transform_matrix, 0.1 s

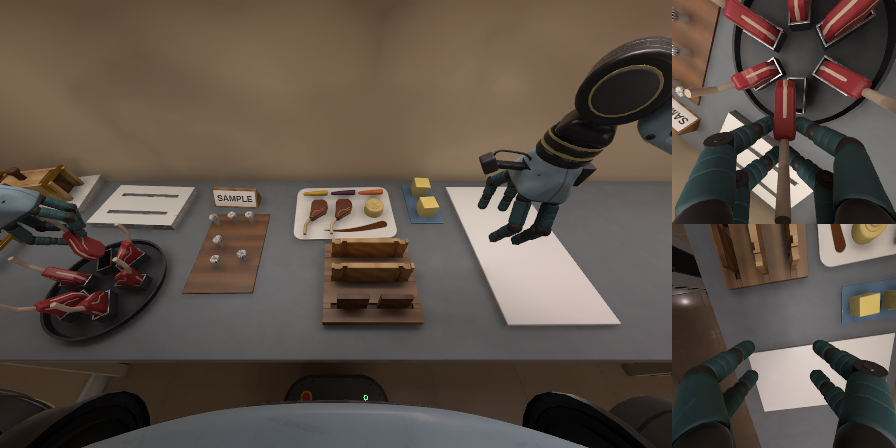R 384 -294 219, 0 1 -100, 99 -14 0, 59, tips 19 -38 131, 19 38 131, -19 37 131, -19 -37 131. L 433 603 115, 12 -27 -96, -48 83 -29, 16, tips 19 17 130, 19 -16 131, -19 -7 130, -19 4 131. Base. Head 0 52. Camera 128 1 529, 62 0 -79, 0 -100 0
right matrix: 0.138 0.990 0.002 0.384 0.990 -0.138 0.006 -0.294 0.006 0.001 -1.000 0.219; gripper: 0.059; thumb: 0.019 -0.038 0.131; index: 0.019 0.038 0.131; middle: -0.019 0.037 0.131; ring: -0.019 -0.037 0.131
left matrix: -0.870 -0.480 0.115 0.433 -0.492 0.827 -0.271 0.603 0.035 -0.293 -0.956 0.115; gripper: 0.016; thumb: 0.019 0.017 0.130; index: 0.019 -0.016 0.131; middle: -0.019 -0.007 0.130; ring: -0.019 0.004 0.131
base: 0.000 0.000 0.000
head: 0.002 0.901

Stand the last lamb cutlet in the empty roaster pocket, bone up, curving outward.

right matrix: 0.138 0.990 0.001 0.385 0.990 -0.138 0.006 -0.294 0.006 0.000 -1.000 0.219; gripper: 0.060; middle: -0.019 0.038 0.131; ring: -0.019 -0.038 0.131
left matrix: -0.870 -0.480 0.115 0.434 -0.492 0.827 -0.271 0.603 0.035 -0.293 -0.956 0.114; gripper: 0.001; thumb: 0.019 0.008 0.127; index: 0.019 -0.001 0.125; middle: -0.019 0.008 0.123; ring: -0.019 -0.012 0.122
head: 0.005 0.902
